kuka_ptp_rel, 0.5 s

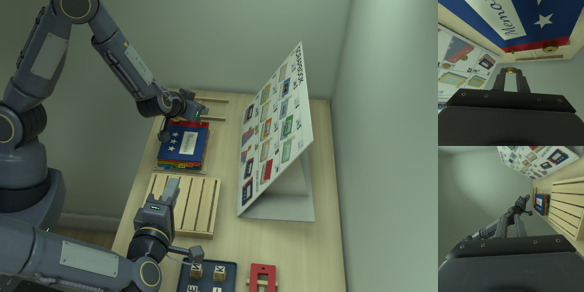R joints -7 51 5 91 79 68 133, 493 113 216, -8 100 0, 0 0 -100, 15. L joints 3 26 -30 120 -118 41 -32, 405 537 93, 27 77 -58, -95 33 0, 22. Torso joints 466. Base. Camera 784 -551 966, -21 72 -66, 95 30 2

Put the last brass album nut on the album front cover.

L: PTP_REL {A1 1.96, A2 3.74, A3 1.25, A4 0.80, A5 -4.23, A6 1.43, A7 6.57}
L: GRIP(0.0)
